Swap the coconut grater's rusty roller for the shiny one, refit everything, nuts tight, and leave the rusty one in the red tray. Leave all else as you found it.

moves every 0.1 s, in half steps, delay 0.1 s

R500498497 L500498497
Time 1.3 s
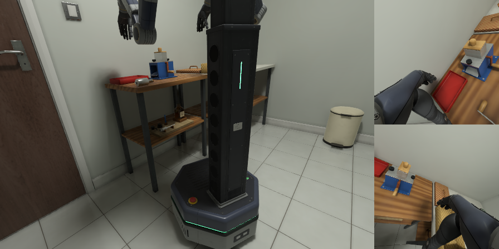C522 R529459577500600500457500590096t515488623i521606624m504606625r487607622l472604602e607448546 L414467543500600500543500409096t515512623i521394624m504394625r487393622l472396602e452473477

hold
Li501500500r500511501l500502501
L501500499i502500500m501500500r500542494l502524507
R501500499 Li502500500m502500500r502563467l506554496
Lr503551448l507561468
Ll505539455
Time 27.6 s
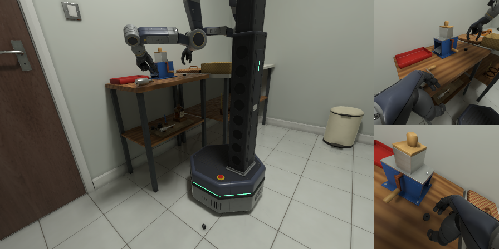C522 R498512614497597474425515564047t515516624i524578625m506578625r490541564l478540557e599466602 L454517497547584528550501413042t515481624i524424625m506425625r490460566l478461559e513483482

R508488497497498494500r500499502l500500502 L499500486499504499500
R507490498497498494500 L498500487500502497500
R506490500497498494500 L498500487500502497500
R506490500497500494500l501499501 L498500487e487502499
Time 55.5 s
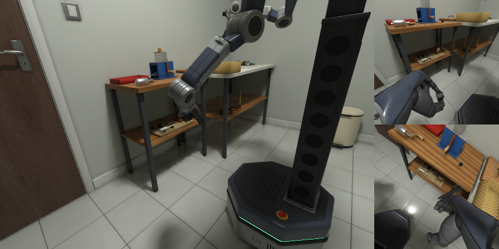C522 R567497544527588460429546554059t515510624i524584625m506584625r490540566l479539560e650454548 L511567424550582528548501412013t516473624i515435625m507455563r490457556l478458551e551482408

hold
hold
R484490496502488504500t500498500i500502500m500502500 L505486518499506513500
R469482493502476510500t500491500i500509500m500509500 L509474538500512524500
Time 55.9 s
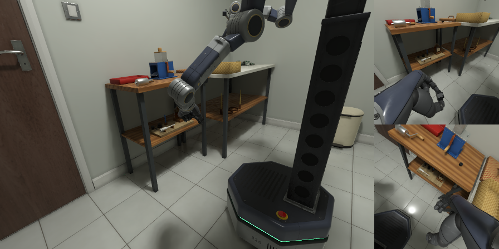C522 R567497544527588460429546553059t515510624i524584625m506584625r490540566l479539560e650454548 L511567425549582528547501412013t516473624i515435625m507455563r490457556l478458551e551482408

R461480492502470513500t500491500m500509500 L512468549500514530500
R459480492502468513500 L509466552500514533500
R454478491503466511500 L509466552500514535500
R454478491503466511500 L511466551501516534500
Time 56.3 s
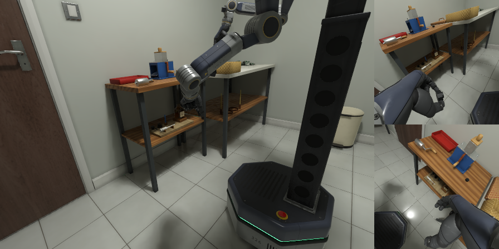C522 R558493542528591468415538535077t515501624i524593625m506593625r490540566l479539560e644452551 L512560436531592522536510407013t516473624i515435625m507455563r490457556l478458551e567484412

R456480489503466514500 L511466551500516533500
R456480489503468514500e468482511 L509466552500514533500
R457478491502468513500 L512468552501514534500
R457478491502468513500 L512468552501516534500
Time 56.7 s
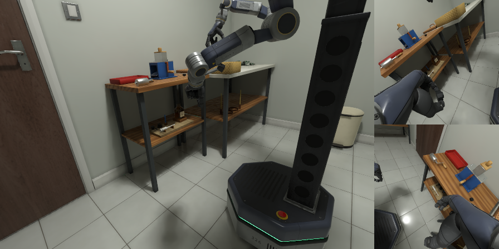C522 R547488541526594478405530512078t515500624i524593625m506593625r490540566l479539560e636449553 L514553447509598519521517404013t516473624i515435625m507455563r490457556l478458551e581482412

R457480491503466514500 L511468551501516534500
R457480491503466514500 L509468549500516533500t500486496
R456478489502468513500 L509468549500514533500
R456480489502468513500 L512470549501514534500
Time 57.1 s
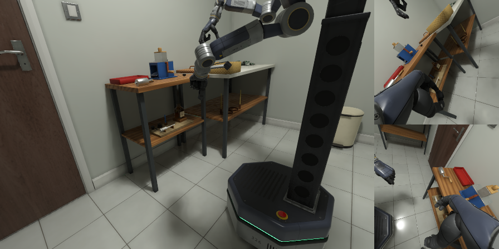C522 R537484540522597486403520488078t515500624i524593625m506593625r490540566l479539560e628446555 L515546458487597519504520402013t515473624i515435625m507455563r490457556l478458551e590480409

R457480491502466513500 L512470549501516534500
R459480492502466513500 L509470549499516534500
R457480491503468514500 L509470549499516534500
R457480491503468514500e457478499 L511470548500516533500
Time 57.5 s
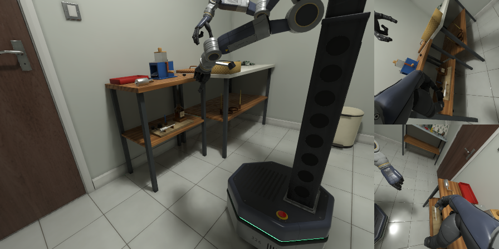C522 R527480538516598492408512463078t515500624i524593625m506593625r490540566l479539560e619443555 L516540470465591521488518402013t515473624i515435625m507455563r490457556l478458551e596477406

R457478491503466511500 L512470549501516534500
R459478492503466511500 L509470549501514534500
R460480490502468513500 L509472549500514533500
R460482490503468514500 L511470548500516533500
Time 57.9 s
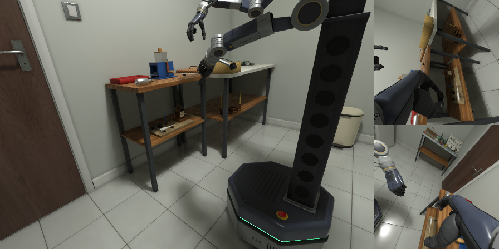C522 R517476537508600497419505441078t515500624i524593625m506593625r490540566l479539560e609438553 L517533481446580526473513405013t515473624i515435625m507455563r490457556l478458551e598476403

R461482492503470511500 L511470548501516534500e494502495
R469484493502474510500 L508472548500516533500
R481490494502486507500 L509474543499514531500
L509476538500512527500
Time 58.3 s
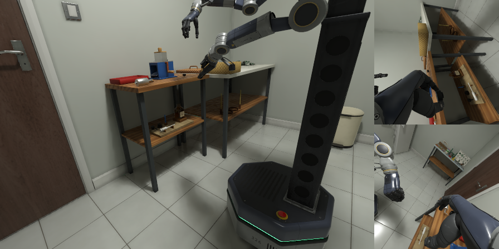C522 R509473535500600500433500426078t515500624i524593625m506593625r490540566l479539560e599434550 L519526492431564533459504409013t515473624i515435625m507455563r490457556l478458551e597477401

L505486521502508515500
R504498498500500500500
hold
hold
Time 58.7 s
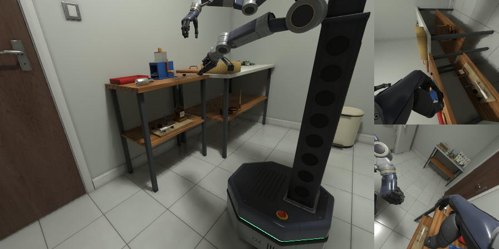C522 R508472535500600500433500425078t515500624i524593625m506593625r490540566l479539560e599434550 L519524496427557537455500411013t515473624i515435625m507455563r490457556l478458551e594477400

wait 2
B502500500
Lt502486496 B507499500
B515498500
B523497500
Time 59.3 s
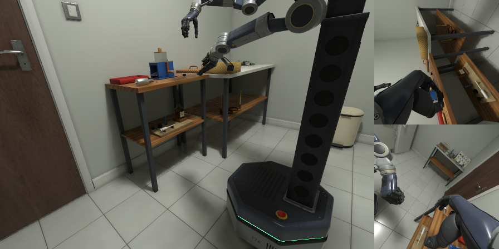C522 R508472536500600500433500425078t515500624i524593625m506593625r490540566l479539560e598434551 L519523497427557537455500411013t515473624i515435625m507455563r490457556l478458551e594477401

B530496500
B536495500
B542494500
B547493500
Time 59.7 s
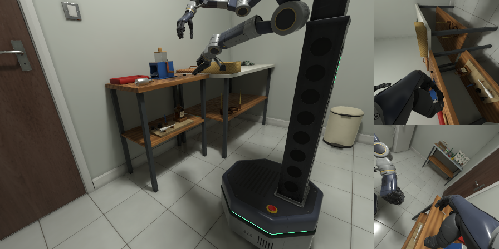C522 R499472546500600500433500425078t515500624i524593625m506593625r490540566l479539560e589434560 L510524507427557537455500411013t515473624i515435625m507455563r490457556l478458551e585477410

L503498500 B551492500
B554492501
B555493501
B556493500
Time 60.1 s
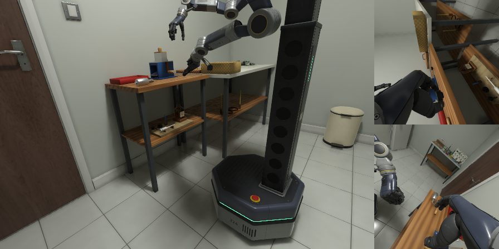C522 R485472563500600500433500425078t515500624i524593625m506593625r490540566l479539560e575434577 L496523524427557537455500411013t515473624i515435625m507455563r490457556l478458551e571477428

B556492500
B554492500
B552493500
B548493500
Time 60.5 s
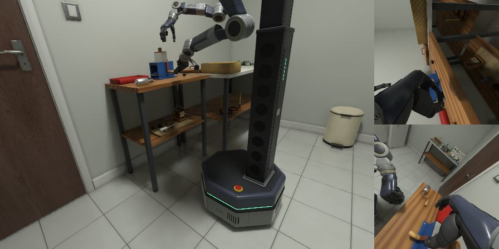C522 R468473582500600500433500425078t515500624i524593625m506593625r490540566l479539560e559434596 L479524543427557537455500411013t515473624i515435625m507455563r490457556l478458551e555477446

B544493500
B538494500
B532496500
B525497500
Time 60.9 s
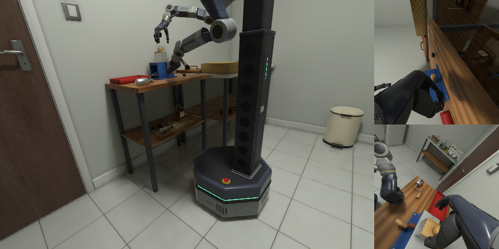C522 R455473597500600500433500425078t515500624i524593625m506593625r490540566l479539560e546434612 L466524558427558537455500411013t515473624i515435625m507455563r490457556l478458551e542477461

B518498500
L501498496 B510498500
hold
hold
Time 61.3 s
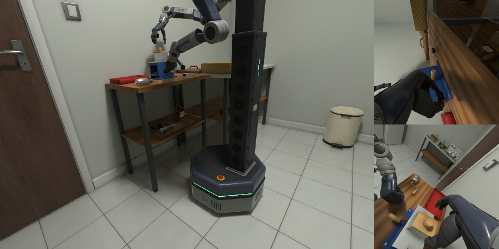C522 R450473603500600500433500425078t515500624i524593625m506593625r490540566l479539560e541434618 L461524565427558537455500411013t515473624i515435625m507455563r490457556l478458551e537477468

hold
hold
hold
hold
